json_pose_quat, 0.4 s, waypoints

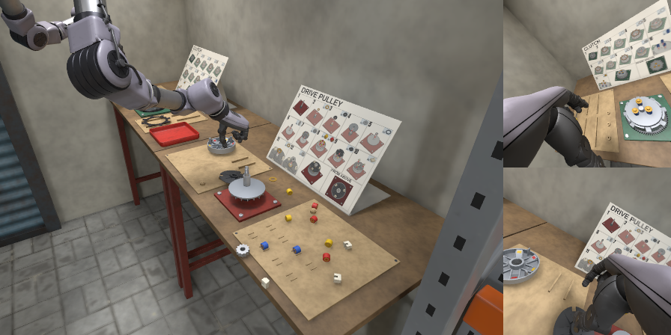R 287 -428 124, 8 12 -99, 84 -55 0, 27, tips 15 17 124, 23 76 126, 5 43 74, -11 40 66, -27 38 59. L 592 425 260, 0 0 -100, -100 0 0, 96, tips 15 12 123, 26 -105 124, 5 -106 125, -16 -106 122, -40 -102 103. Base. Camera -552 -935 594, 77 40 -50, 46 -89 0
{"right": {"position": [0.287, -0.428, 0.124], "rotation": [0.032, -0.877, -0.474, -0.063], "gripper": 0.027, "thumb": [0.015, 0.017, 0.124], "index": [0.023, 0.076, 0.126], "middle": [0.005, 0.043, 0.074], "ring": [-0.011, 0.040, 0.066], "little": [-0.027, 0.038, 0.059]}, "left": {"position": [0.592, 0.425, 0.260], "rotation": [0.000, -0.707, 0.707, 0.000], "gripper": 0.096, "thumb": [0.015, 0.012, 0.123], "index": [0.026, -0.105, 0.124], "middle": [0.005, -0.106, 0.125], "ring": [-0.016, -0.106, 0.122], "little": [-0.040, -0.102, 0.103]}, "base": [0.000, 0.000, 0.000]}

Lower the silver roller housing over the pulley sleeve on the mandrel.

{"right": {"position": [0.341, -0.378, 0.115], "rotation": [0.050, -0.670, -0.739, -0.050], "index": [0.022, 0.076, 0.126]}}
